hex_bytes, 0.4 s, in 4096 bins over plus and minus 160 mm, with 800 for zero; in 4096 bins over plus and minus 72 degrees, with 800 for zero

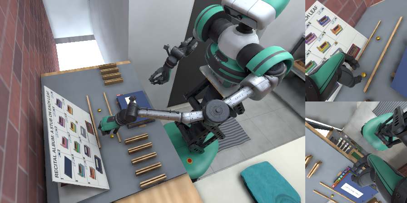R 76 754 850, -81 47 -34, 42 88 22, 12, tips 15 33 124, 24 60 125, 6 60 125, -10 41 66, -22 39 60. L -121 802 508, 0 100 -1, 99 0 -14, 26, tips 15 -27 124, 24 -68 126, 6 -67 125, -10 -40 66, -21 -39 60. Base. Camera 868, 8 74 67, 99 -11 0

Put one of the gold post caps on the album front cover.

800800800800800800E1280080080080080080080080080080080080080080080080780C99C800800800BB8800800800800800800800800800800800800800800800800800800
